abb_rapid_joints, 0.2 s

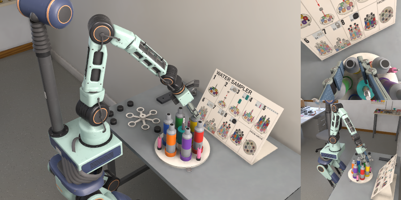R joints -5 6 -31 132 32 16 -39, 462 -180 188, 48 -14 -86, -28 -96 -1, 37. Torso joints 293. Base. Camera -561 -1100 1264, 51 62 -59, 77 -64 0
MoveAbsJ [-4.6,5.8,-31.5,131.9,32.1,15.5,-38.7], vmax, fine, tool0;
g_MoveTo 36.8;
Set_torso [292.6];
Set_base [0.0,0.0,0.0];

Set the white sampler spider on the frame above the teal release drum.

MoveAbsJ [-6.1,4.5,-32.8,132.0,28.3,16.3,-35.1], vmax, fine, tool0;
Set_base [0.0,-0.1,0.0];
